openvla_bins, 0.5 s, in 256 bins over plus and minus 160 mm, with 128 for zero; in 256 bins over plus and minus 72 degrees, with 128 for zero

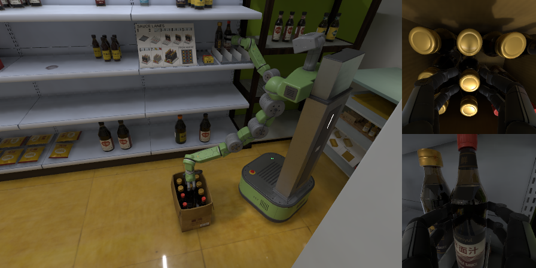R 225 -817 1825, -58 -50 64, 82 -34 47, 57, tips 18 -36 146, 18 38 146, -18 38 146, -18 -36 146. L -80 374 1561, -3 80 60, 28 58 -76, 39, tips 19 27 147, 18 -28 146, -18 -27 146, -18 27 146. Base. Camera 1489, 3 -80 -60

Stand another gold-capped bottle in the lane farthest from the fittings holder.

127 130 133 127 129 128 85 128 128 128 128 128 128 128 128 128 128 128 128 128 128 128 128 128 128 79 128 128 128 128 128 128 128 128 128 128 128 128 128 128 128
